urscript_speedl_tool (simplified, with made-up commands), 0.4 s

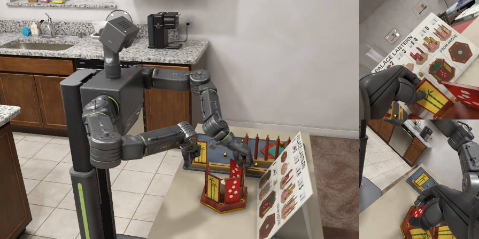R 18 785 1259, 0 100 0, 23 0 97, 26, tips 12 20 104, 20 59 106, 5 59 105, -8 34 56, -18 33 50. L 237 818 1275, 18 98 -8, -92 20 33, 2, tips 13 -33 104, 19 -48 106, 3 -46 106, -8 -34 56, -18 -33 50. Base. Camera 979, -1 43 90, 100 2 0

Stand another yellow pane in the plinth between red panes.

right: speedl(in_tool([0.000, 0.000, 0.000, 0.00, 0.00, 0.00]), a=5)
right: rq_move(173)
right: set_thumb([0.000, 0.000, 0.000])
right: set_index([0.000, 0.000, 0.000])
right: set_middle([0.000, 0.000, 0.000])
right: set_ring([0.000, 0.000, 0.000])
right: set_little([0.000, 0.000, 0.000])
left: speedl(in_tool([-0.001, 0.007, 0.023, 0.01, 0.02, 0.01]), a=5)
left: rq_move(255)
left: set_thumb([0.000, 0.000, 0.000])
left: set_index([0.000, 0.000, 0.000])
left: set_middle([0.000, 0.000, 0.000])
left: set_ring([0.000, 0.000, 0.000])
left: set_little([0.000, 0.000, 0.000])
set_base([0.000, 0.000, 0.000])
